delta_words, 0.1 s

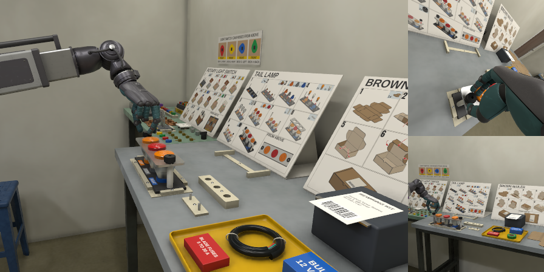R -160 186 863, -1 100 0, 89 1 -46, 25, tips 14 27 122, 25 67 123, 6 67 123, -8 28 65, -17 31 56. Base. Camera 282, 1 23 97, 100 -3 0

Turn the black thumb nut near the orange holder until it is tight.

R right 1 up 1 ccw 26 open 4t500498500i500501500m500502500r500500505l500500505 B500500500
